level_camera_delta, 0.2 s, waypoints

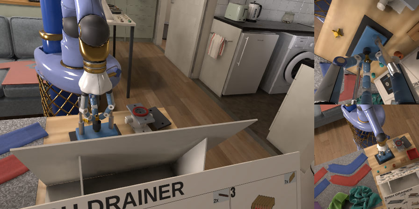R -139 388 545, 0 100 0, 46 0 -89, 12, tips 0 -12 146, 13 7 146, -13 8 146. Base. Camera 1285, 6 52 85, 99 -12 0

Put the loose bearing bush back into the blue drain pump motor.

R500513500500500500488t500507496i490495495m510494494 B500500500
